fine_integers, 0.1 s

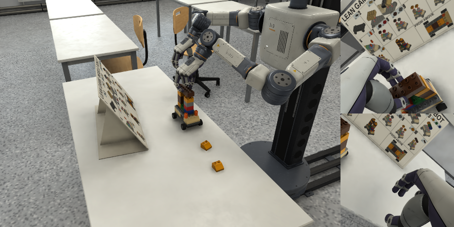R 509 -210 923, 0 0 -100, 100 -2 0, 43, tips 15 17 124, 24 76 126, 7 76 125, -10 40 66, -21 39 60. L 604 11 924, 0 0 -100, -100 0 0, 25, tips 15 -25 124, 24 -66 125, 5 -66 125, -10 -42 56, -22 -42 51. Base. Camera 1066 959 1455, -32 -78 -53, -92 39 -2
50949,-20984,92326,22396,22029,-2,4340,1474,1743,12438,2378,7582,12584,652,7585,12541,-973,4032,6594,-2114,3897,5957,60353,1123,92403,22135,-22236,0,2546,1487,-2540,12412,2375,-6588,12514,540,-6582,12491,-1041,-4221,5640,-2174,-4157,5106,0,0,0

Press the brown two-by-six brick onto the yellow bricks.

50946,-21007,92316,22398,22031,6,4347,1475,1671,12436,2374,7577,12586,650,7620,12539,-975,4034,6549,-2091,3890,5961,60336,1129,92397,22109,-22218,47,1056,1837,-5692,11217,2163,-5026,11990,507,-4934,11797,-1064,-4242,5628,-2128,-4158,5088,-15,4,-1
